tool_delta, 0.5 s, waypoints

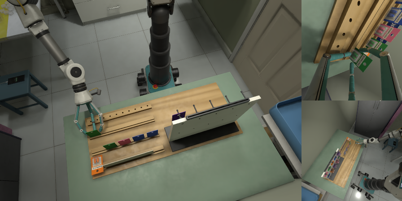R -309 848 263, 20 67 -72, 17 -75 -64, 40, tips 0 -9 200, 30 18 200, -31 18 200. Base. Camera 889, -3 90 44, 100 4 0

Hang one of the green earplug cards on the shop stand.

R500500500500500500495t500500500i496498501m504497501 B500500500
